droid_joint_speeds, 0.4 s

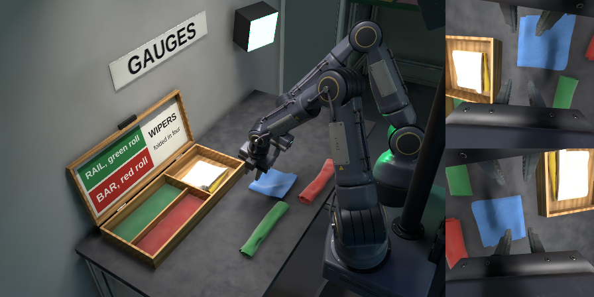R joints -15 35 5 109 -39 32 -40, 478 -72 112, 25 11 -96, 97 -3 25, 32. L joints -58 50 -49 106 37 32 -100, 480 34 111, 25 -13 -96, -97 0 -25, 32. Torso joints 492. Base. Camera -96 942 1068, 48 -63 -62, -82 -56 -7

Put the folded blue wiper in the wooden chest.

[0.21, -0.21, 0.05, 0.42, 0.11, -0.06, -0.15, 0.70, -0.29, 0.07, 0.06, 0.18, 0.04, 0.10, 0.24, 0.71, 0.000, 0.000, 0.000, 0.000]
